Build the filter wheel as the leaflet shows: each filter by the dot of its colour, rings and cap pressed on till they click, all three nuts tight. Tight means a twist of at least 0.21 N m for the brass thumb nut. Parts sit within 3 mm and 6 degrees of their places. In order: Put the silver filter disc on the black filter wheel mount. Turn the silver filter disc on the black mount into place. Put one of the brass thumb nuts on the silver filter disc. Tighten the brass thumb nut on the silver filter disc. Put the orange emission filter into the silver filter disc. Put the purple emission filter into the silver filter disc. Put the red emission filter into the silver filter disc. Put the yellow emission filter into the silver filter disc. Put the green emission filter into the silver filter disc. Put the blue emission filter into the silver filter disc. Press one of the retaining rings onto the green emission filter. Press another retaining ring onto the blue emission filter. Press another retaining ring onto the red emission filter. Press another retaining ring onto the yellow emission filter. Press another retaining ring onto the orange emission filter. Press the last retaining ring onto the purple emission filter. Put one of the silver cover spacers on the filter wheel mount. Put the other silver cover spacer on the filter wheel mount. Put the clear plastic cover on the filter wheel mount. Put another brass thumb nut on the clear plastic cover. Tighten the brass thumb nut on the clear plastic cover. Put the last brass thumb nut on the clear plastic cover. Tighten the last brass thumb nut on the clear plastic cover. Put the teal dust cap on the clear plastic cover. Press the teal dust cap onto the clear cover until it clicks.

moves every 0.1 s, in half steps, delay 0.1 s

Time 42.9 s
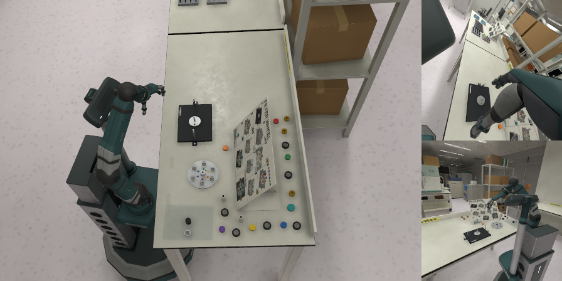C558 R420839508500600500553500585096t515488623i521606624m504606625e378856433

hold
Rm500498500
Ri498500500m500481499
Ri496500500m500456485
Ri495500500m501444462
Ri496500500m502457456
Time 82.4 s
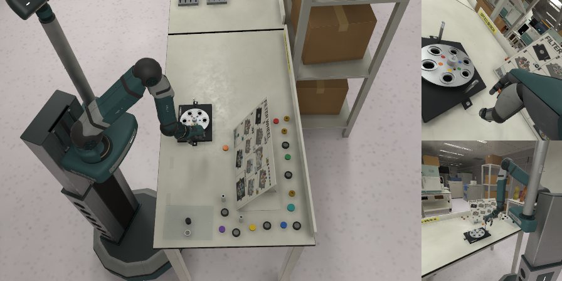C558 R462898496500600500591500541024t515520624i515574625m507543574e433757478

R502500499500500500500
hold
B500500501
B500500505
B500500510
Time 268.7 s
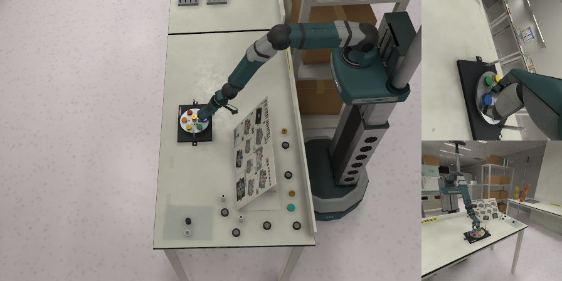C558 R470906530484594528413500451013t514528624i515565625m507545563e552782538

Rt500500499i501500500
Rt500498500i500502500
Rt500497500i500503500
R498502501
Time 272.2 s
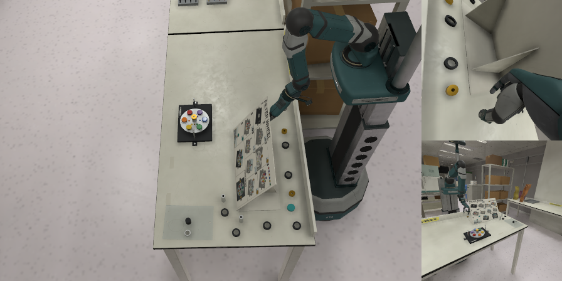C558 R556894521491596526424510436028t514517624i515577625m507543574e566752524

R549526401480486504500
R537530409479492500500
R526530427484496495500
R515520456
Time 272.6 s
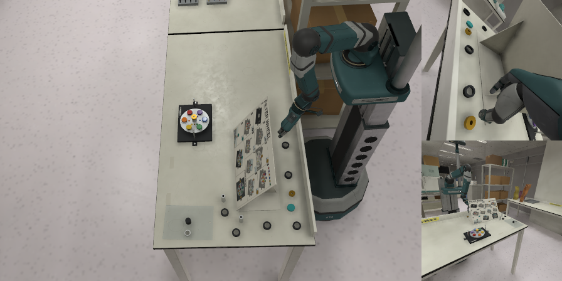C558 R565898502486598515432502426028t514517624i515577625m507543574e570760506

R507508480
hold
hold
hold
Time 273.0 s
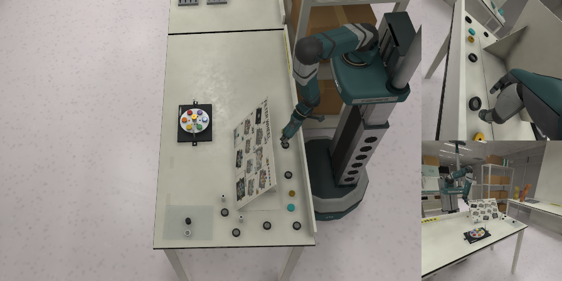C558 R567901496488599511433500426028t514517624i515577625m507543574e572762501

R500500500
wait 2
R500526500
R499550498
R499552498
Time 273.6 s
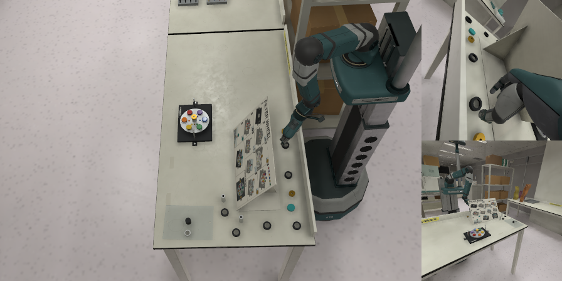C558 R567903496488599511433500426028t514517624i515577625m507543574e571765501

R500538500
R501526502
R500518500
hold
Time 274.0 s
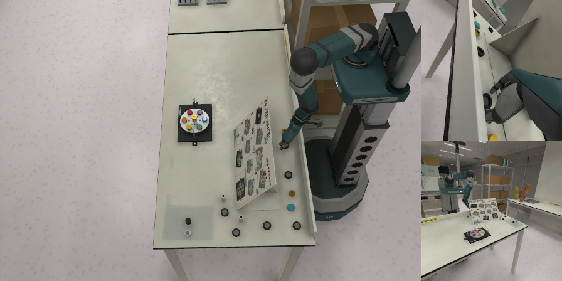C558 R567911496488599511433500426028t514517624i515577625m507543574e569774499

hold
R500504500t501505500i501495500
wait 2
Ri500495500
Rt501504500i500495500
hold
Rt501504500i501494500
Rt501504500
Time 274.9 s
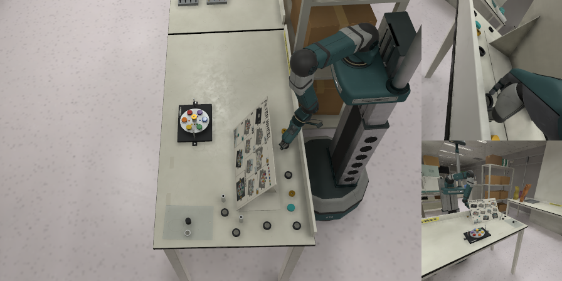C558 R567912495488599510433499426022t514521624i515573626m507543574e568775499

Rt501504500i501494500
Rt500499500i500493499
hold
Ri500493499
Rt501501500i501497500
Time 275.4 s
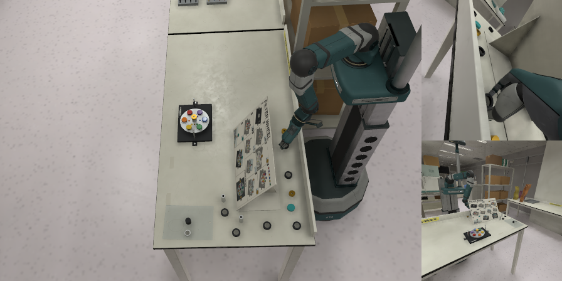C558 R566912495488599510433499426019t514522624i514570625m507543574e568775499

Rt501506499i501494499m500500498
Rt501508499i501492498m500500497
Rm500500497
Rm500500497
Rm500500497
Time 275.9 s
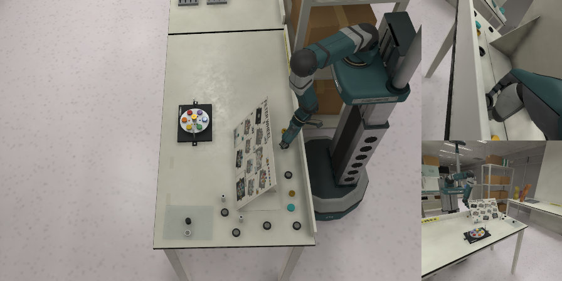C558 R567912495488599510433500426017t515524624i515569625m507543571e568775499

Rm500500497
hold
Ri502492499m500500497
R499480498
R499438494502498499500
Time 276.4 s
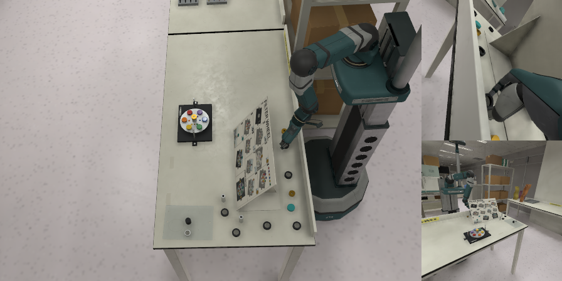C558 R567912495488599511433500426018t515523624i515568625m507543567e568775499

R497404486502496499500t501506499i501494499m500501498
R497392477501494497500i500495499
R495394471503494496500
R492396468503494496500t501507499i500494499
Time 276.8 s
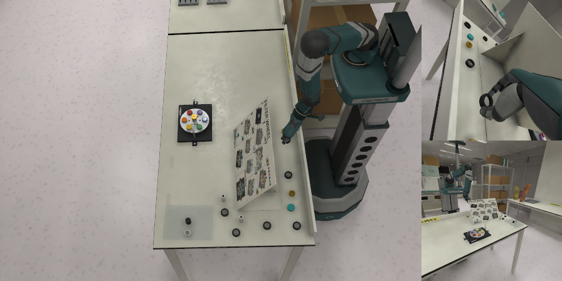C558 R566892492489599511435501424018t515523624i515568626m507544564e576755502

R492396468503494496500t501508499i501493498m500501499
R492394468504494495500t501509499i501492498
R492394468504494495500t501508499
R490394469503496496500
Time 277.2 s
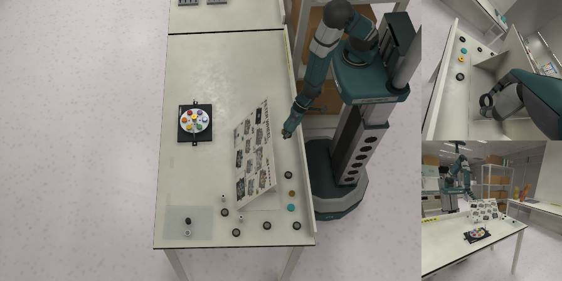C558 R564870485491599513439505421018t515523624i515568625m507545563e592732511

R487396473
R480396476501500497500t501509498
R467398486502502499500t501507499i501493499
R453404498500508500500i501494499
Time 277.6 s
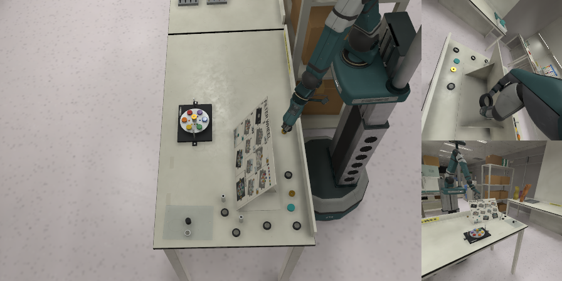C558 R560848480492599514440506420018t515523624i515568625m507545563e609718524

R438420516497514504500t500504499i500496499m500499502
R425440534495520507500m500499503
R412462548494522510500
R404480554494524510500t500506499i501495499m500500502
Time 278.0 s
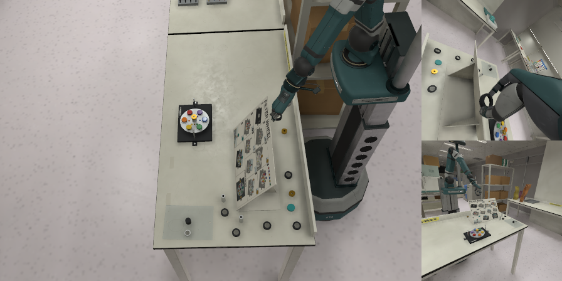C558 R547833484491599512431502428019t515523624i515568625m507544565e617713534

R402498553495524507500i501494499
R400514550498522505500t500507499i501493499m499500500
R401534544499518503500t501508499m500500499
R404552541501516502500t501509498i501492498m500500498
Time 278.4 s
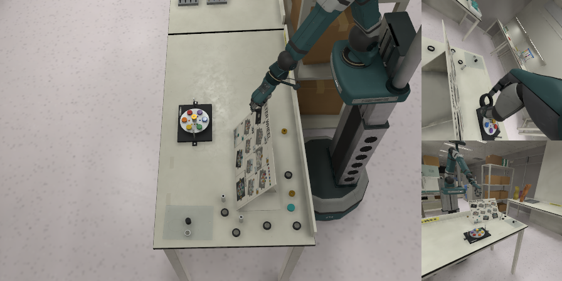C558 R525834495489599511419498441018t515523624i515568625m506544566e606717534

R412564539502514499500m500501497
R415570537502512499500
R418574533500512500500
R421578531499512503500
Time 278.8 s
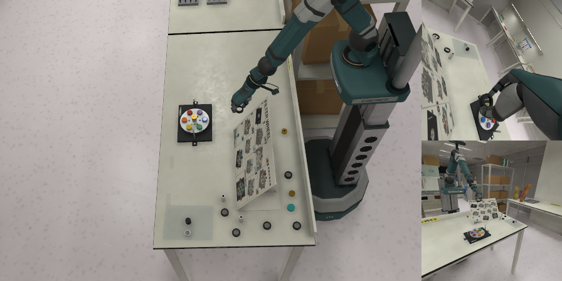C558 R509846501491599513415499448018t515524624i515568625m506545564e592724531

R424580532501510502500
R424580532501510502500
R425580529500510500500
R425578529500510500500
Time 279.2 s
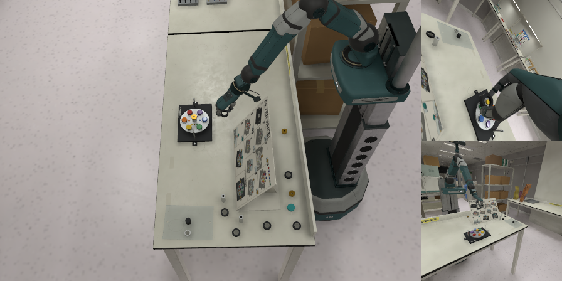C558 R494862508492599514411499455018t515524624i515568625m506545563e575737531

R425580529501508502500
R426580531501508502500
R426580531501508502500
R425580529501508502500
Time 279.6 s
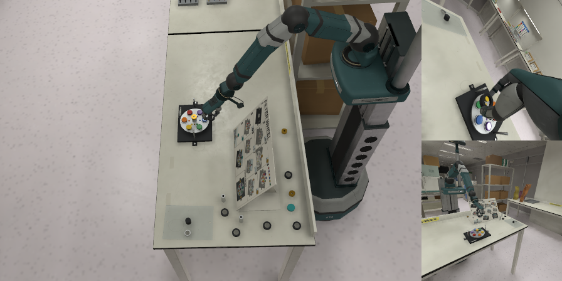C558 R478878514494599515408500461018t515524624i515568625m506545563e562754532

R432586526501506502500
R443592522499506503500
R463576516
R484540509
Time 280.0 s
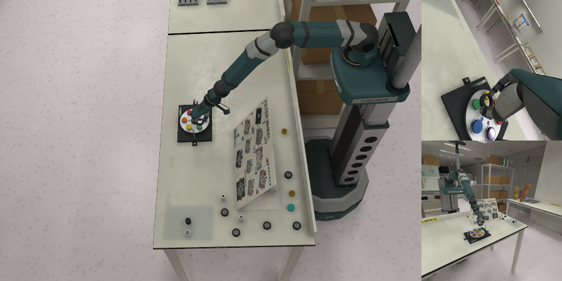C558 R465895519495599515406501465018t515524624i515568625m506545563e554776534

R498512501
Rt501507499i501493499
Rt501504500i501496500m500500501
R500502500500500500500m500499502
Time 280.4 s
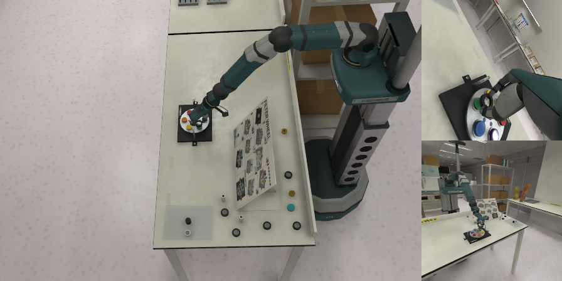C558 R464898520494599515406500465018t515524624i515568625m506545563e552781535

Rt500504499m500499503
Rm500499503
hold
hold
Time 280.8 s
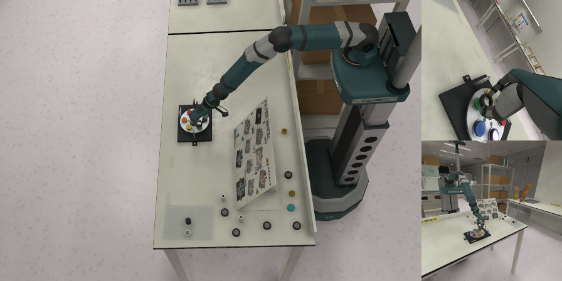C558 R464898520494599515406500465018t515523624i515569626m506544566e552781535

R499508503
R499518503
R501522502
R500520500
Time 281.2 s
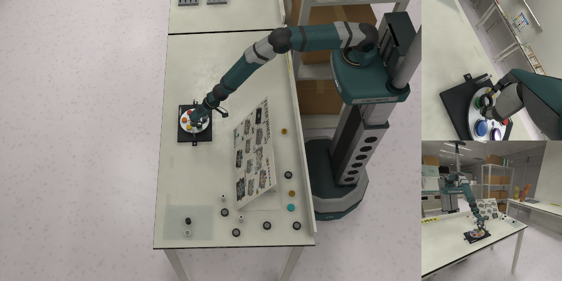C558 R464901520494599515406500465018t515523624i516569626m506544567e552784535

R500516500
R500514500
R500510500
R500510500
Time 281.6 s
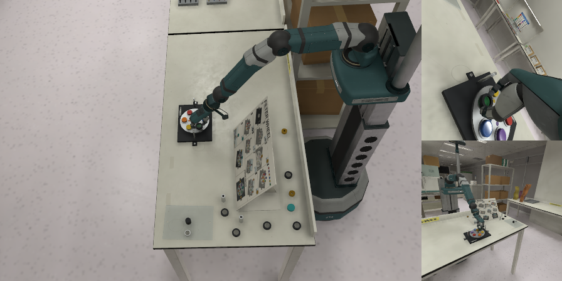C558 R464904520494599515406500465018t515523624i516569626m506544567e552786535

R500508500
R501508502
hold
Rt501506499i500494498
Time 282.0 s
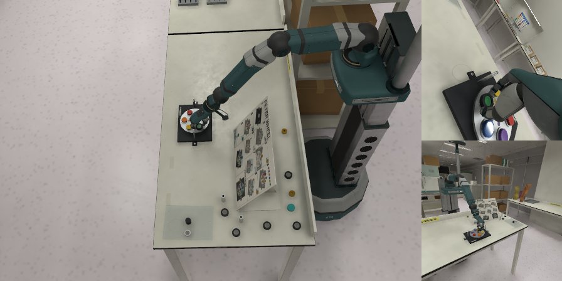C558 R464905520494599515406499465018t515523624i516569626m506544567e552787535

R500502500t501507499
R500498500t501508499i500493498m500500499
Rt501509499m500501498
Rt501508499
Rt501505499i501496499
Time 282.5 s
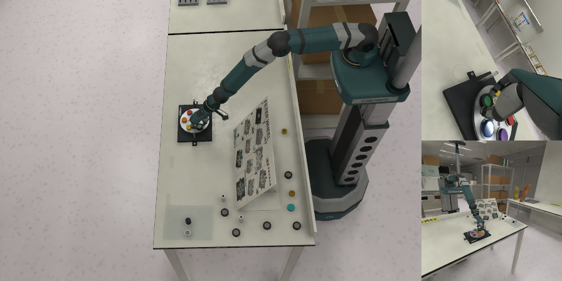C558 R464905520494599515406500465018t515523624i515568625m506544566e552787535

Rt501504499m500500501
Ri500497500
Rt500501500i500499500m500500501
Rt500499500i500501500m500500499
Rt500497500i500503500
Rt500497500i500503500
hold
Rt500499500i500502500m500500502
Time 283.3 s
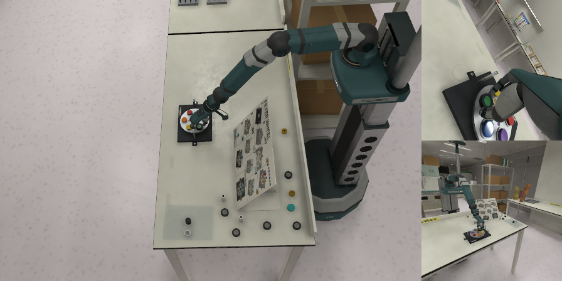C558 R464905520494599515406500465022t515521624i515571625m506545565e552787535

Rm500499505
Rm500500506
Ri500501500m500500506
Rm500500505
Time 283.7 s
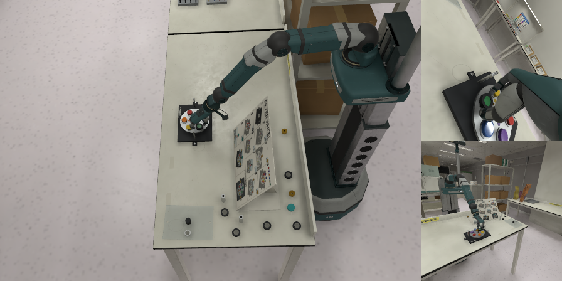C558 R464905520494599515406500465024t515520624i515573625m506544570e552787535

Rm500500502
Rm500500502
R504494498m500500501
R516462491500498500500
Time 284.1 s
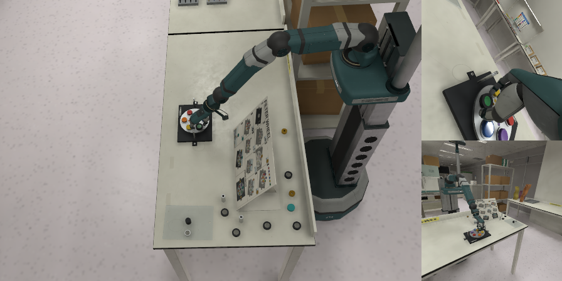C558 R464905520494599515406500465024t515520624i515574625m506544574e552787535

R534428484501494502500
R555416472503490501500
R571424464503488501500t500499500i500501500
R577430458503486501500
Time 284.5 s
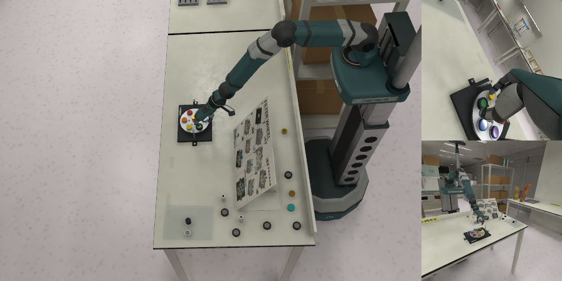C558 R472891516492598515408499460024t515520624i515574626m506544574e555773533

R580432459503486501500
R582432458503486501500
R582430458503484501500t500499500i500501500
R579432457503484501500
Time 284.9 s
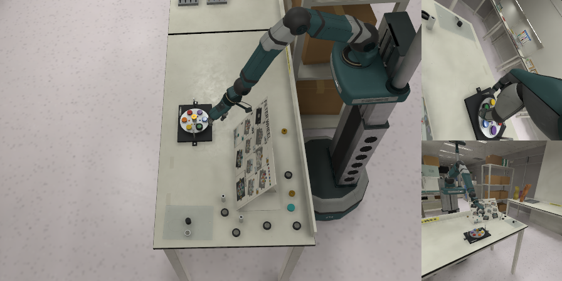C558 R489877507489598516413498451026t515519624i515575626m506544574e563754529

R581432456503484501500t500499500
R581432456503482501500
R581430456503482501500t500499500i500501500
R581432456503482501500
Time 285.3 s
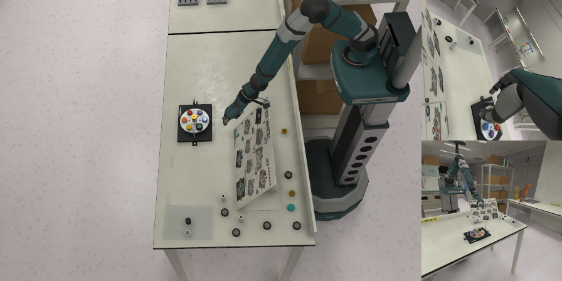C558 R505862498485597517420497441027t515518624i515576626m506544574e576738526

R581432456503482501500t500499500
R581434456503480501500
R583434455503478501500t500499500i500501500
R587440455504476500500
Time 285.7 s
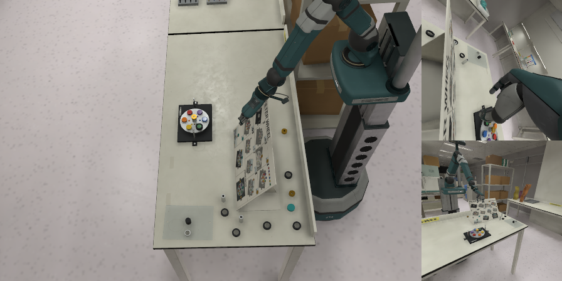C558 R523847488480597516430498429028t515517624i515577626m506544574e596723526

R590446451504474500500
R591456453505472502500
R593466454505470504500
R595476453503470505500
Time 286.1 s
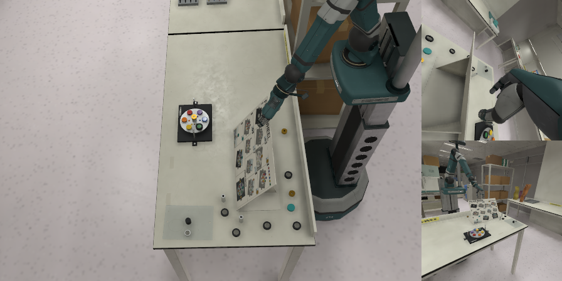C558 R541837479475596515445499416029t515517624i515577626m506544574e610716529

R592488452500470504500
R579526453500474504500
R561568453501478502500
R543596458500482500500
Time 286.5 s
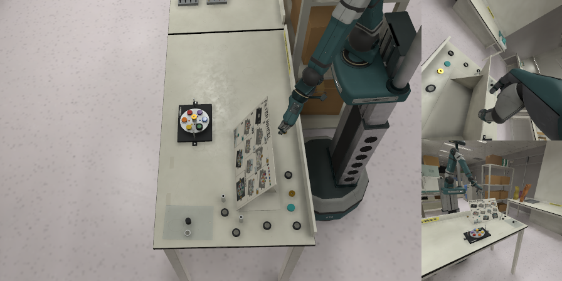C558 R555839471469595511460498408029t515517624i515577626m506544574e615715528

R533604464500486500500
R528606469500490500500
R523606471500490500500
R521608472500492500500
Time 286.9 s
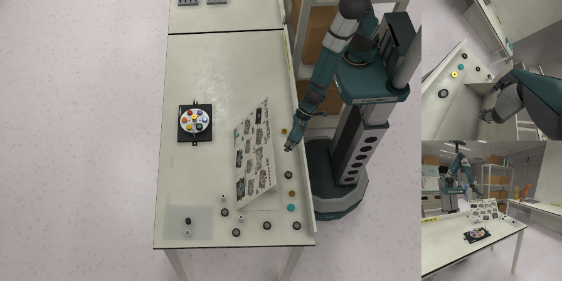C558 R562864464468594509470499405029t515517624i515577626m506544574e600729507

R520608473500492500500
R518608474500492500500
R519608476500492500500
R516608480500494500500
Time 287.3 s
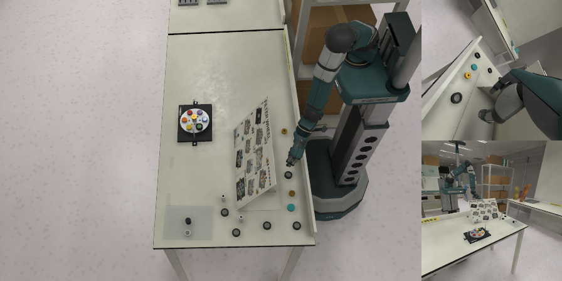C558 R565884459468594508474500403029t515517624i515577626m506544574e593743495

R512602484500496500500
R507564492
R505522497500498500500
hold
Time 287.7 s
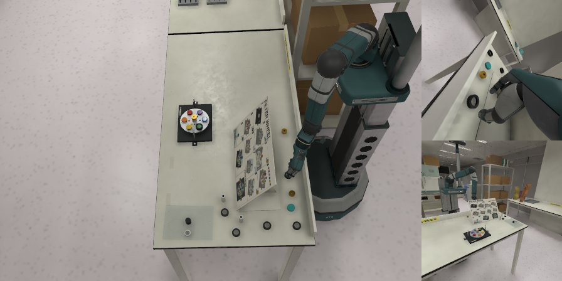C558 R566901456468594508477500403029t515517624i515577626m506544574e589761485

hold
hold
hold
hold
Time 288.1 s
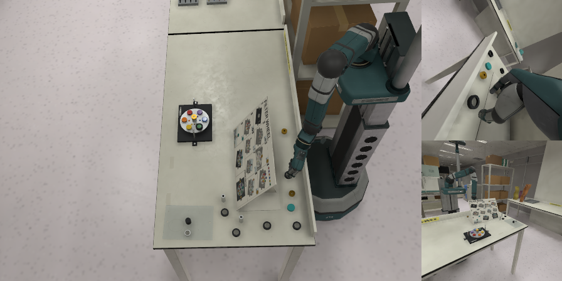C558 R567901456468594508477500403029t515517624i515577626m506544574e589761484

R500526500
R497550499
R497552499
R499538498
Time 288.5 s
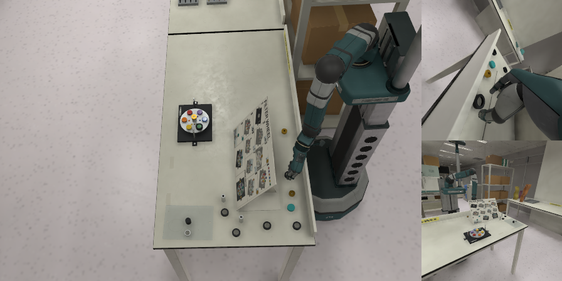C558 R566907456468594508477500403029t515517624i515577626m506544574e588767483

R503524501
R500516500
R500510500
hold
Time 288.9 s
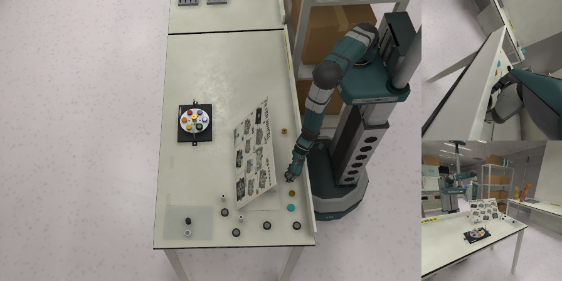C558 R566912456468594507477500403029t515517624i515577625m506544574e586773481

Rt500505500i500495500
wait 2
Rt501504500i501494500
Rt501504500
Rt501504500i501494500
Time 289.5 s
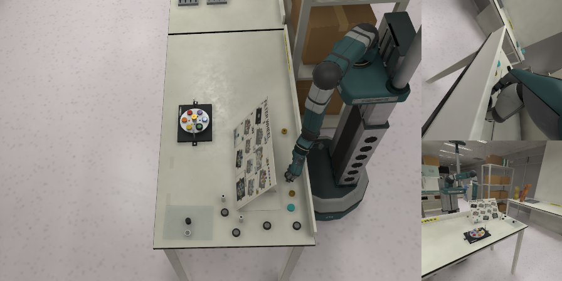C558 R566912456468594507477500403024t514520624i515574626m506544574e586773481

Rt501504500i501493500
Rt501504500
Ri500492499
Rt501500500i500496499
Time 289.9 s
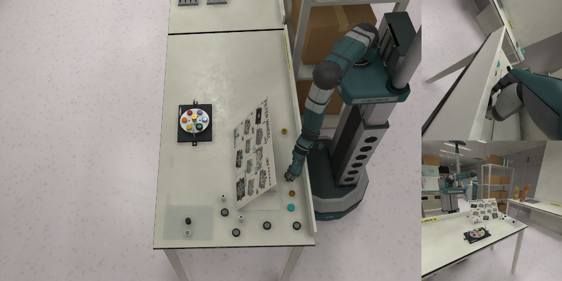C558 R566912456468594507477499403019t515524624i515572626m506544574e586773481

Rt501503499i501492498m500500499
Rt501507499i502490498m500500497
hold
Rt501507499m500500497
